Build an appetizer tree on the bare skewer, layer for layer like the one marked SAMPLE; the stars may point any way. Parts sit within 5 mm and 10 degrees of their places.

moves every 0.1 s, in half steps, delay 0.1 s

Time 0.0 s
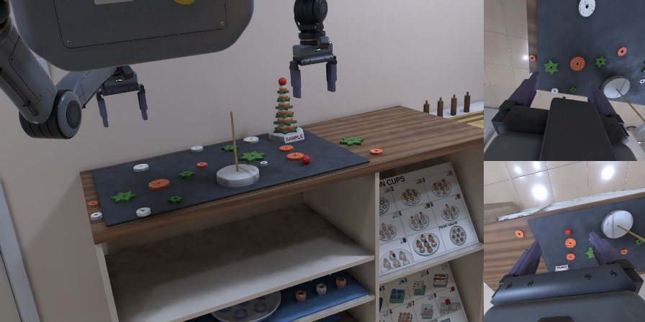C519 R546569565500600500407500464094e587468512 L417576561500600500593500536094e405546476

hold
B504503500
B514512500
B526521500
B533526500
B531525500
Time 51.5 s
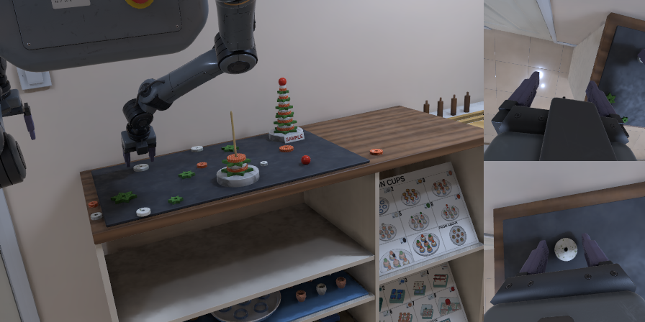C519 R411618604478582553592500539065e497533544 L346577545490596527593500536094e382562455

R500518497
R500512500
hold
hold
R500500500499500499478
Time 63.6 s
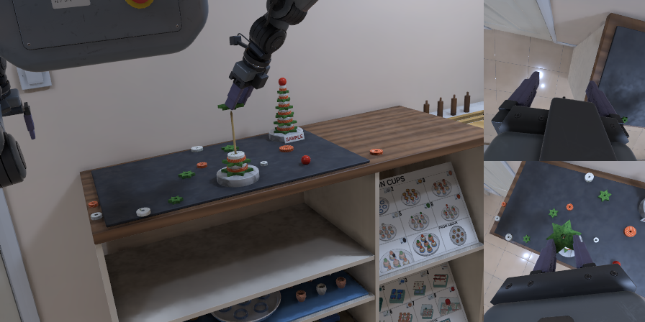C519 R492570559455582536562500578035e579471504 L346577546490596528593500536094e382562455

hold
hold
R497506500
R497512500
R499518501
R500526500
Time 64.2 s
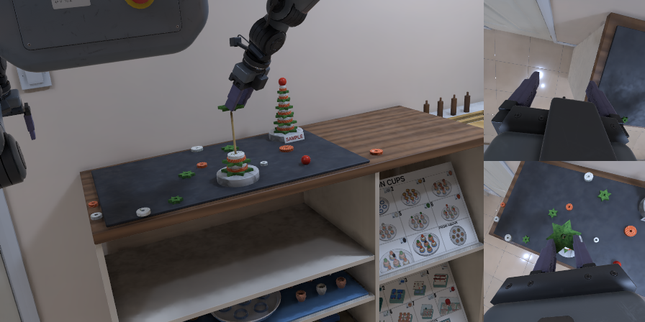C519 R492571560456582536563500578035e579472504 L346577545490596527593500536094e382562455

R500540500
R500554500
R500574500
R500590500
R499586499
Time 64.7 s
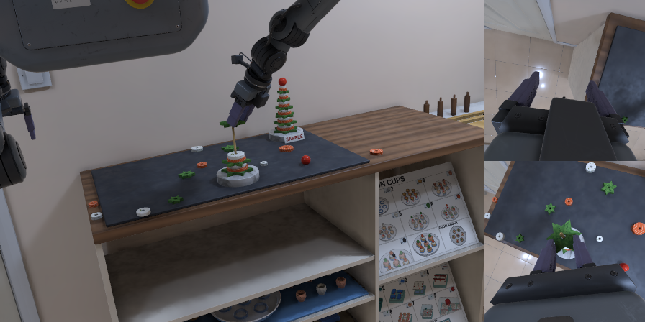C519 R492585560455582536563500578035e577481509 L346577545489596527593500536094e382562455

R501572499
R503552500500500500500
R501536499500500500515
R500516500500500500514
R500504500
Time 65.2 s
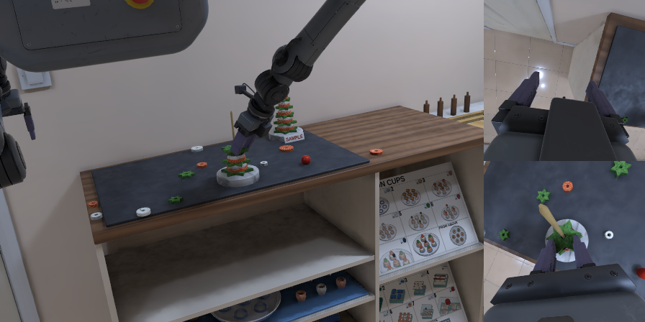C519 R492603560455582536563500578035e574493514 L346577545489596527593500536094e382562455

hold
hold
hold
hold
hold
R511480491
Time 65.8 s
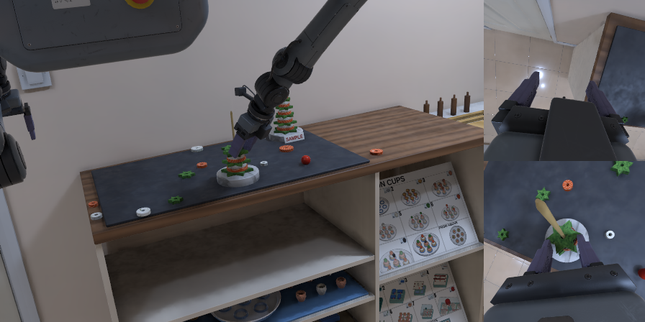C519 R492603560455582536563500578049e574493514 L346577545490596527593500536094e382562455

R524460484
R534458491500502500500
R538468506500504500514
R549484535500508500500
R560502565500514500500
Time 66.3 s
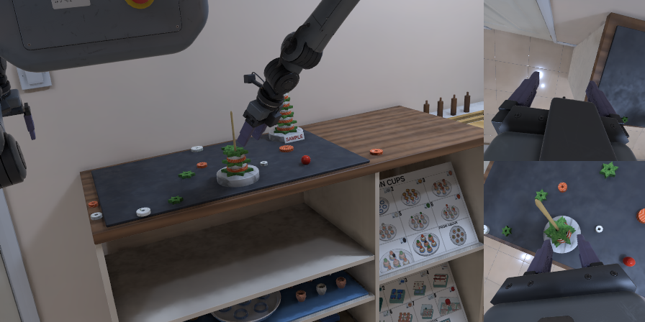C519 R500595559456582537565500576049e577483510 L346577545490596527593500536094e382562455

R560514582500518500500
R558520588500518500500
R552524590500520500500
R548528592500522500500
R544530594500522500500
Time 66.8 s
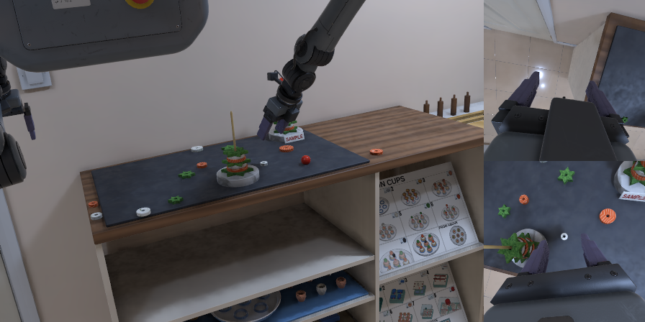C519 R516599583463582544577500564063e576486512 L346577545490596527593500536094e382562455

R541532594501522499500
R534536592501522499500
R527540591500522500500e463554542
R522548584500520500500
R519552573501516499500
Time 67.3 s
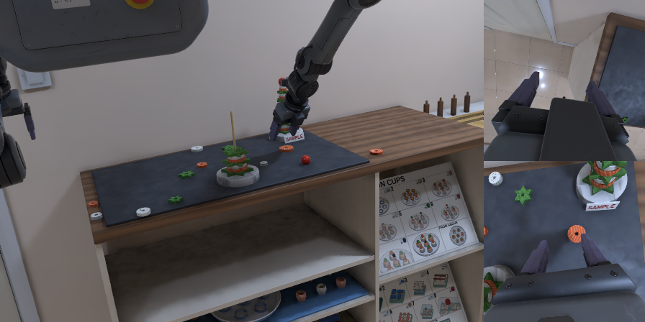C519 R525610609472582551588501547063e569500521 L346577545489596527593500536094e382562455

R511546541500510497500
R503530517501506499500
R502514504
hold
R500500500
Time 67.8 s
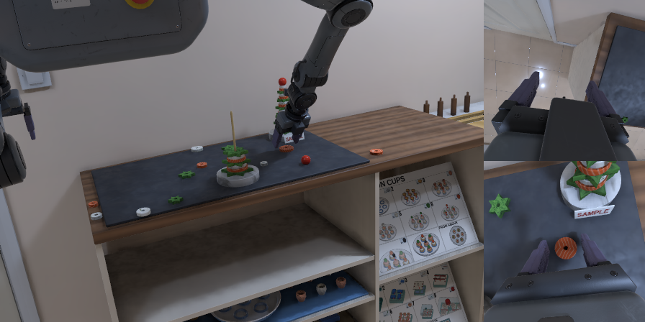C519 R528618617477582553592500540063e561510527 L346577545490596527593500536094e382562455

hold
R500502500
R500510500
R499518501
R497518500
R500512500
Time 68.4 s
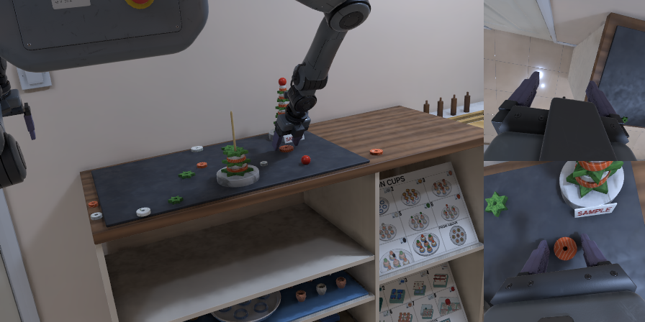C519 R527621617477582553591500540063e560511527 L346577545490596527593500536094e382562455

R503506500
hold
hold
R499500499499500499478
hold
R500500500
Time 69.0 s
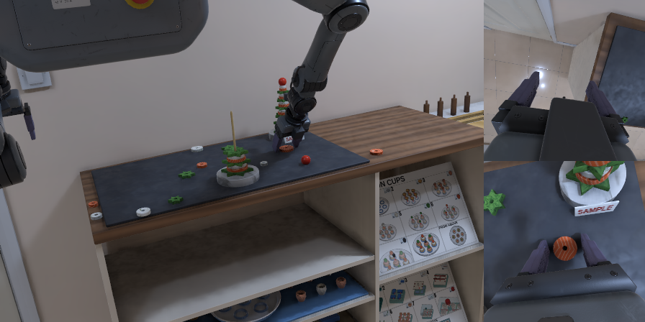C519 R527622617477582552591500540063e559512528 L346577545490596527593500536094e382562455

hold
hold
hold
hold
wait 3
R499480499
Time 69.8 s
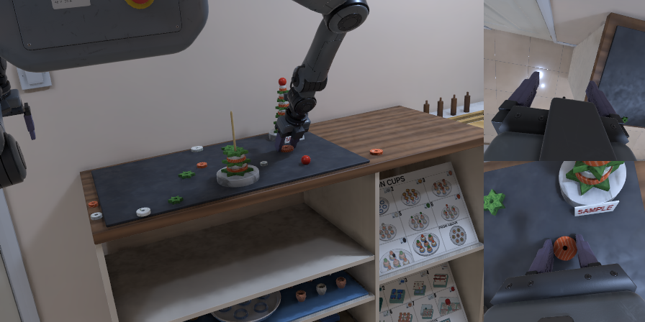C519 R528622617477582552591500540044e559512528 L346577545490596527593500536094e382562455

R497456494500498500500
R490432482500494500500
R479420464500490500500
R470420450499488501500
R463424443499486501500
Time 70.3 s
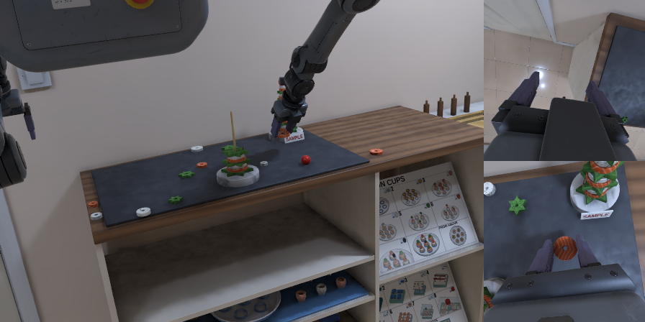C519 R524606611475582551589499545044e566502524 L346577545490596527593500536094e382562455

R457430438500484500500
R456434433500482500500
R454436432499480501500
R453438431499480501500
R450440431499480501500
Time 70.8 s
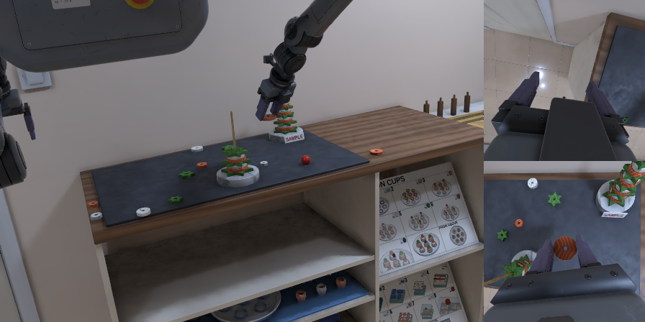C519 R512587593467582546581500559044e575487515 L346577545490596527593500536094e382562455

R447442431499478501500
R444446431500478500500
R443450429500480500500
R439460431499482501500
R440474435499484501500
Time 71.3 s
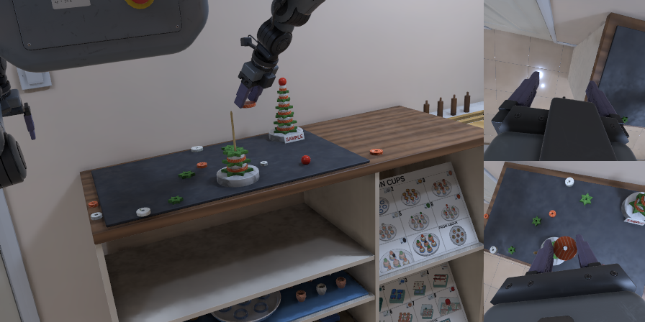C519 R497572573459582539568500573044e578476507 L346577545490596527593500536094e382562455

R451490450500490500500
R466502466500494500500
R484502482
hold
R500500500
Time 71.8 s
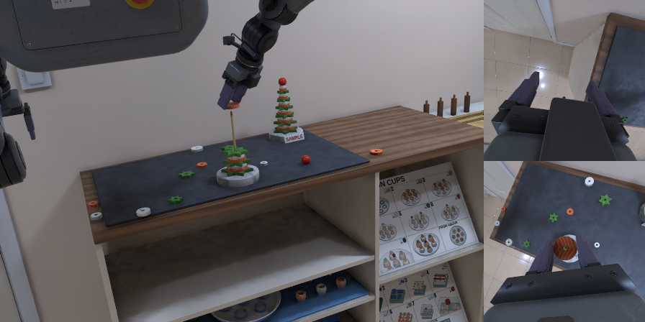C519 R488570563456582536563500578044e578476508 L346577545490596527593500536094e382562455

hold
hold
R499506501
R499512501
R499518501
R500526500
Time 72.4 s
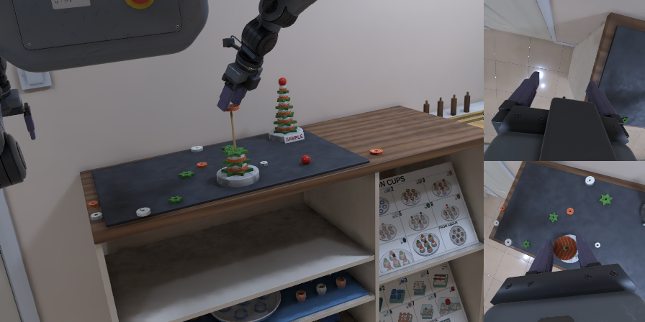C519 R487572563456582536563500578044e578477508 L346577545490596527593500536094e382562455

R500538500
R499550499
R500568500
R500582500
R500580500
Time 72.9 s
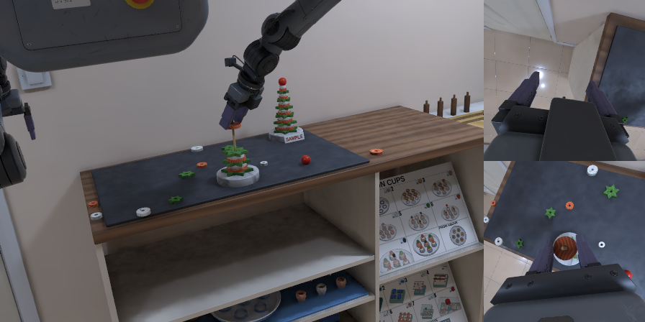C519 R487586563455582536563500578044e576484512 L346577545489596527593500536094e382562455

R501568499
R501548499
R501530499500500500514
R500516500
hold
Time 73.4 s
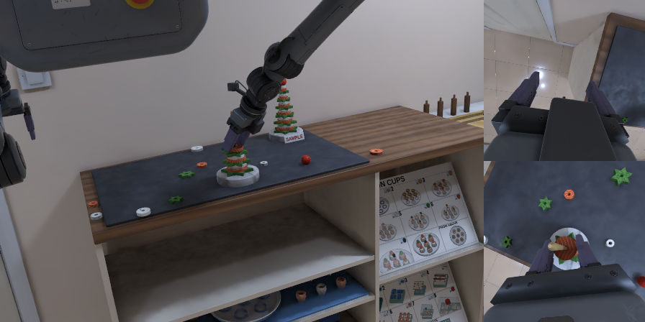C519 R487601563455582536563500578044e573495516 L346577545489596527593500536094e382562455

hold
hold
hold
hold
hold
R512476490
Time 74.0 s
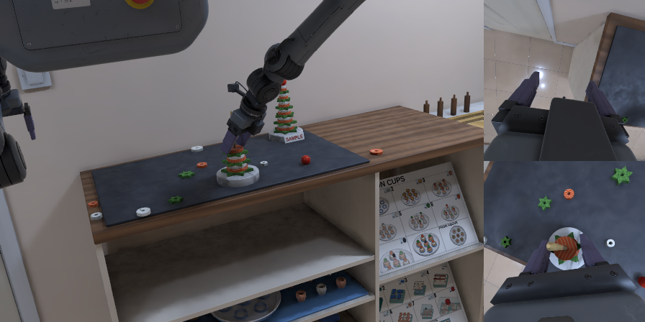C519 R487601563455582536563500578058e573495516 L346577545490596527593500536094e382562455

R522454482
R515448490500502500500
R492448506500508500500
R464450532500512500500
R441454557500516500500
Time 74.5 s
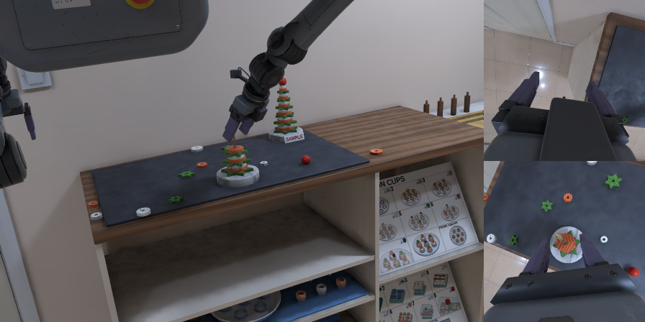C519 R489590562457582537565500576058e576486513 L346577545490596527593500536094e382562455

R430466574500518500500e465552552
R427480583500520500500e449560565
R432494587500520500500e438562568
R436508588500522500500
R443518592500522500500
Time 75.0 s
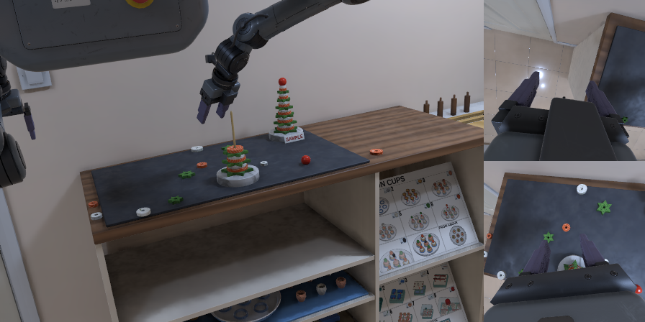C519 R471583582463582544577500564058e565500526 L346577545489596527593500536094e382562455

R449528592500520500500
R456536593500520500500
R463546592501520499500
R469552591501520499500
R476560590500520500500
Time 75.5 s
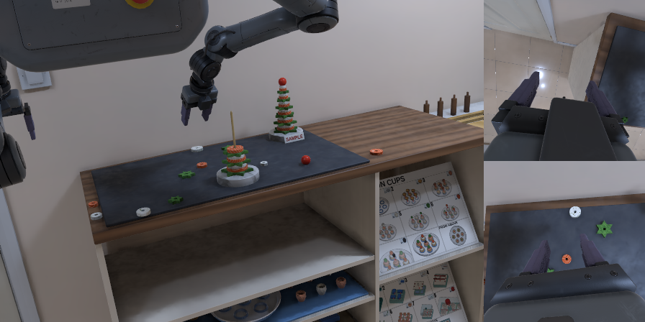C519 R458591608473582551588500547058e544514541 L346577545489596527593500536094e382562455

R483564588500518500500
R490570584501516499500
R495574578503514500500
R499574571503512500500
R504558548501510499500
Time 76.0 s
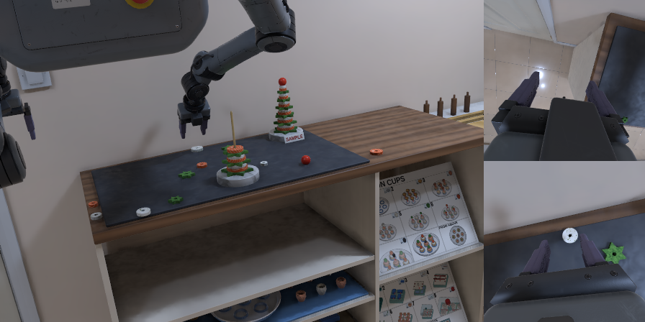C519 R453609632482582554595500532058e519524547 L346577545489596527593500536094e382562455

R505536524
R506518508
hold
hold
hold
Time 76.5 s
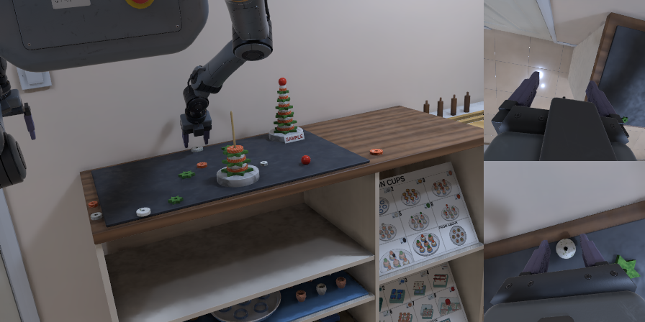C519 R453618639485582555596500527058e507527548 L346577545489596527593500536094e382562455

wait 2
R500510500
R501520499
R500518497
R500512500
hold
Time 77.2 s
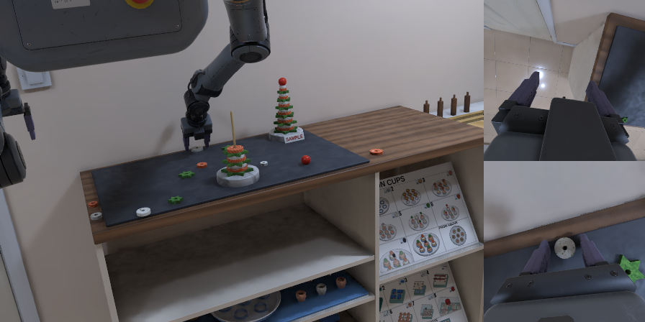C519 R453621638485582555596500527058e506528547 L346577545490596527593500536094e382562455

hold
hold
R500500500500502500478
hold
hold
